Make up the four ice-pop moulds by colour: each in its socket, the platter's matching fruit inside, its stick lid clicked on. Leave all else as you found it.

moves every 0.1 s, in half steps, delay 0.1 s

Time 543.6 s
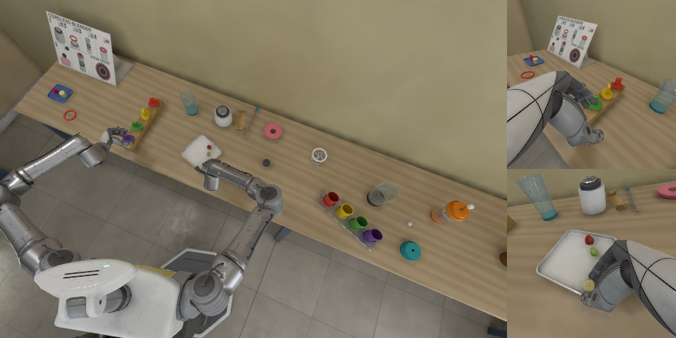C569 R434834384435574518551524583015t515528634i516572636m507547580r489543571e518748315 L347795408553577536557500418051t513483634i525416636m507415636r489415631e275734309

Ri500494499
Rt501506500i501494500
Rt501504499i501496499
R503494496t501506498i501495499m500500497r500500497
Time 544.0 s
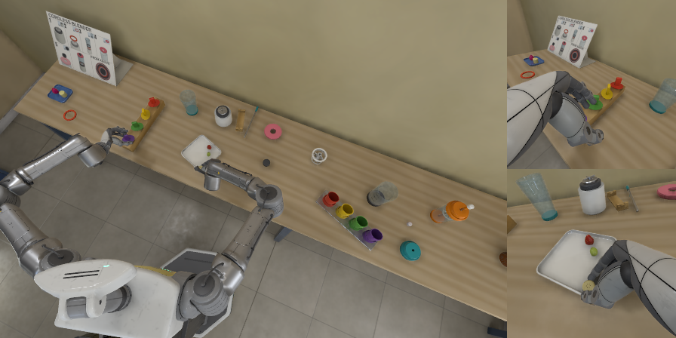C569 R434834384435574518551524583010t515531635i517568636m507547580r489543571e518748315 L347795408553577536557500418051t513483634i525416636m507415636r489415631e275733309

R511472494500504498500t500505498
R524444492500510498500m500500496r500500497
R552442480500516498500m500500497r500501497
R582456470501520496500e560464469
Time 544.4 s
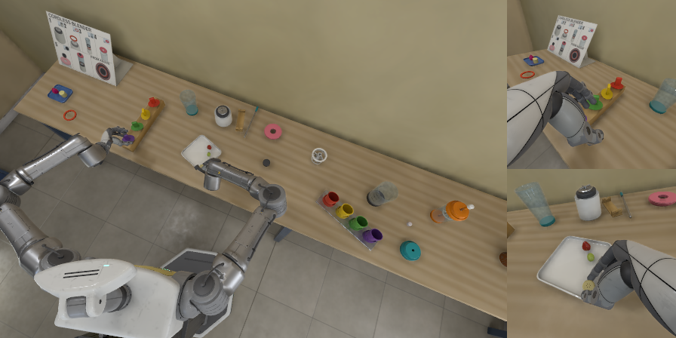C569 R439826383437575523556523579009t515532634i517568636m507547576r489544568e524743313 L347795408553577536557499418051t513483634i525416636m507415636r489415631e275733309

R603472463501524496500e563474459
R607480464503524496500m500500498r500500499e564482451
R607486464503524496500e561484449
R607486464501524496500e557480448
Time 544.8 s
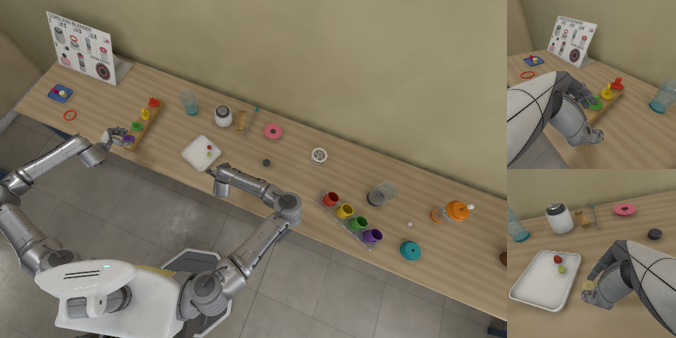C569 R458821376443576533568521570009t515532634i517568636m507547574r489544566e534739305 L347795408553577536557500418051t513483634i525416636m507415636r489415631e275734309

R607488464501526496500e553480447
R607488464501526496500
R605488464501524496500
R605486464501524496500
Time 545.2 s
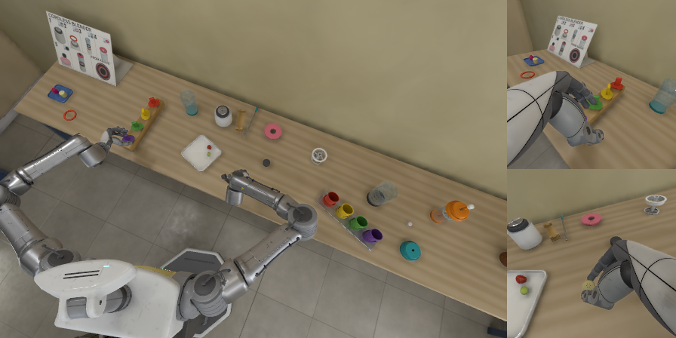C569 R480819369452577542580518557009t515532634i517568636m507547574r489544566e546734293 L347795408553577536557500418051t513483634i525416636m507415636r489415631e275733309

R605488464501524494500
R605488464501524494500e535474447
R605488464501526496500e530470450
R605486466503526496500
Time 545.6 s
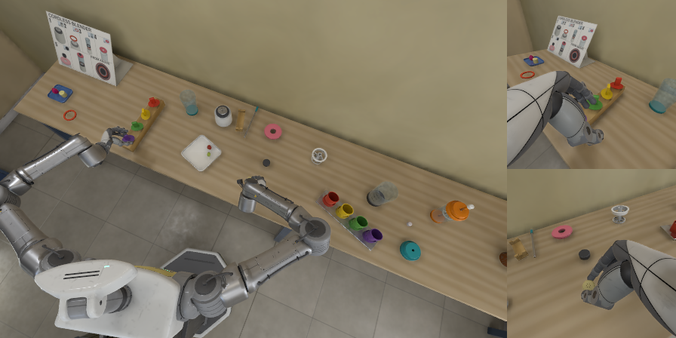C569 R503816361463578550590515542009t515532634i517568636m507547574r489544566e554729280 L347795408553577536557500418051t513483634i525416636m507415636r489415631e275733309

R602486467503524496500
R603486465501524494500
R603488465501524494500
R603488465501526496500
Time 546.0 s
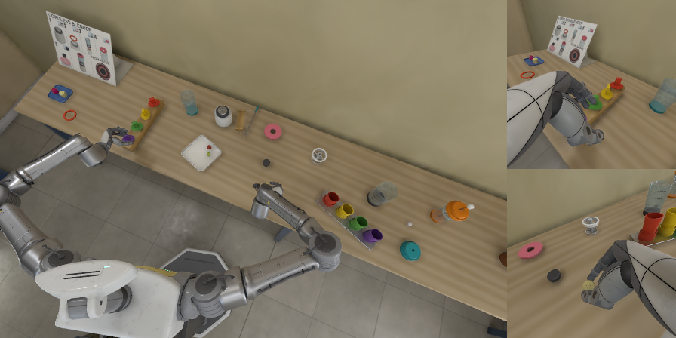C569 R528813353477578557597512523009t515532634i517568636m507547574r489544566e561722265 L347795408553577536557500418051t513483634i525416636m507415636r489415631e275734309

R603486465501526496500
R603486465501524496500e510474459
R603486465503524494500e508474465
R603486465503526494500e505478470
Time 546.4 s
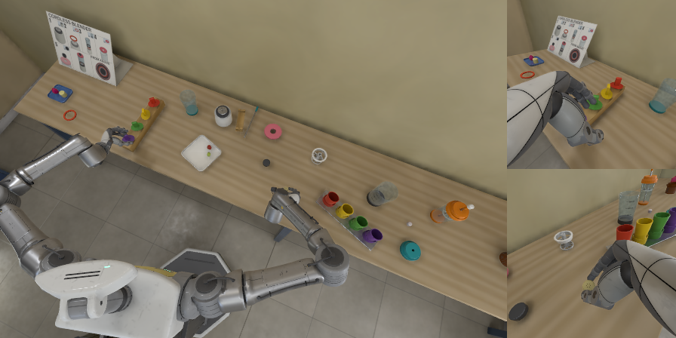C569 R547811347488578561599510508009t515532634i517568636m507547574r489544566e563718257 L347795408553577536557500418051t513483634i525416636m507415636r489415631e275734309

R602486467501526496500
R602486467501524496500
R602486467501524494500
R605486466501526494500
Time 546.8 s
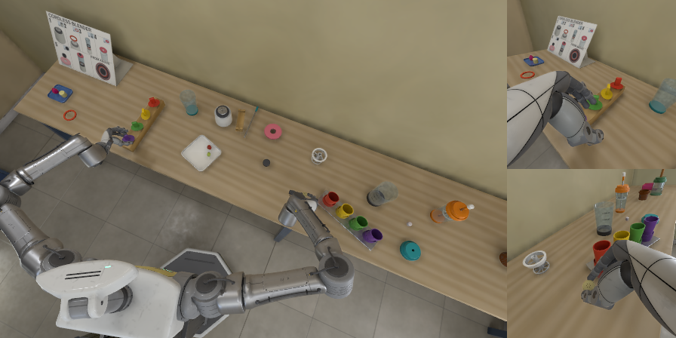C569 R569809339501578563599506490009t515532634i517568636m507547574r489544566e564713250 L347795408553577536557500418051t513483634i525416636m507415636r489415631e275734309

R603488465501526496500
R602486467503524496500
R600486467503524494500
R603486465501526494500
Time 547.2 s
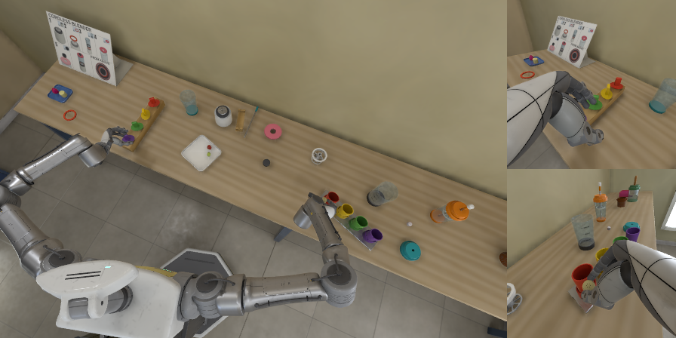C569 R592806332515577562596504473009t515532634i517568636m507547574r489544566e564711244 L347795408553577536557500418051t513483634i525416636m507415636r489415631e275734309

R600490467501526494500e501502506
R596496470501524496500e500504512
R573512475501520496500
R549524483501514496500
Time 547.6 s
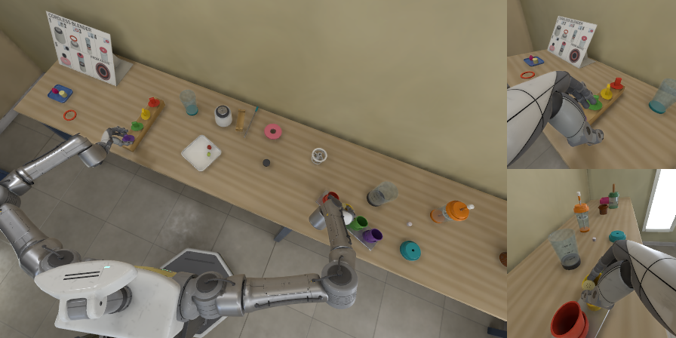C569 R614806325529576558589501455009t515532634i517568636m507547574r489544566e564711244 L347795407553577536557500418051t513483634i525416636m507415636r489415631e275734309

R524528492500508498500
R507524495
R498512498
hold
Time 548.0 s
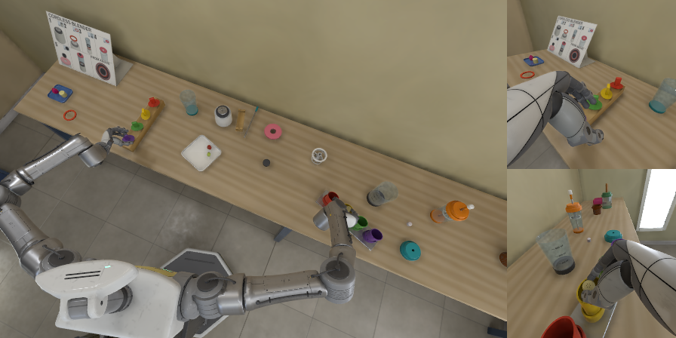C569 R618811324531576557588501452009t515532634i517568636m507547574r489544566e564714247 L347795408553577536557500418051t513483634i525416636m507415636r489415631e275734309

R496498497
hold
hold
hold
hold
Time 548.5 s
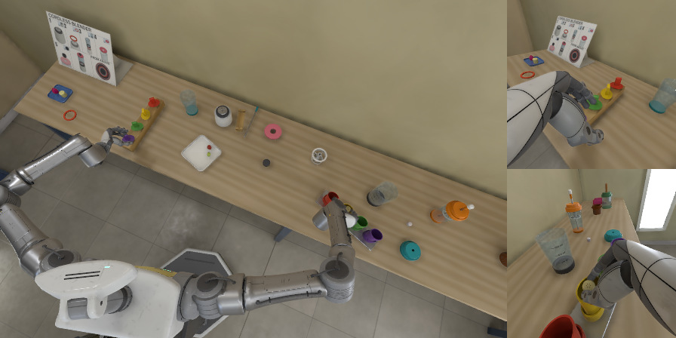C569 R618812324531576557588500452009t515532634i517568636m507547574r489544566e564715247 L347795408553577536557500418051t513483634i525416636m507415636r489415631e275734309

R496496499
hold
R496496499
hold
hold
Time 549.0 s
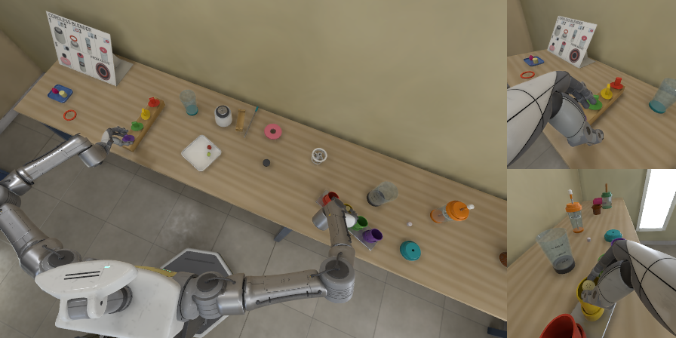C569 R617811324531576557588500452009t515532634i517568636m507547574r489544566e564715247 L347795408553577536557500418051t513483634i525416636m507415636r489415631e275734309

Rt501502499i500497499
Rt500501500i500499500
Rt500499500i500501500
hold
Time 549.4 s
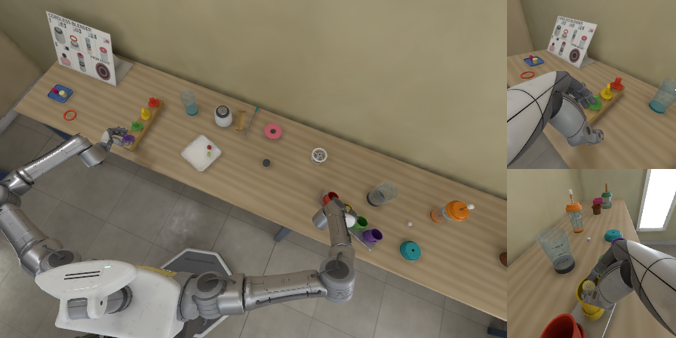C569 R617811324531576557588500452010t515531634i517568636m507547574r489544566e564715247 L347795408553577536557500418051t513483634i525416636m507415636r489415631e275734309

Rt500499500i500501500
Rt500499500i500501500
Rt500498500i500502500
hold
R490488500t500498500
